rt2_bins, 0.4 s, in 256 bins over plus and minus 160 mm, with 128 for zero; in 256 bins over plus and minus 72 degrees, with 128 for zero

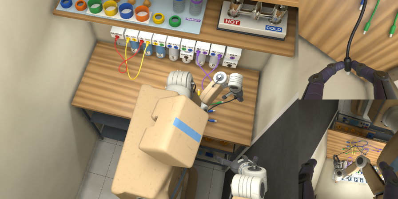R 299 38 536, -10 47 -87, -98 -21 0, 126, tips 0 -74 146, 0 74 147. L 331 505 161, 22 16 -96, -72 69 -4, 9, tips 0 12 145, 0 -14 145. Base. Camera 94 -278 1622, -15 41 -90, 97 24 -6

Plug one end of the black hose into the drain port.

0 128 128 128 128 128 128 0 128 128 128 128 128 128 128 128 128 128 128 128 255 128 128 128 128 128 128 161 134 128
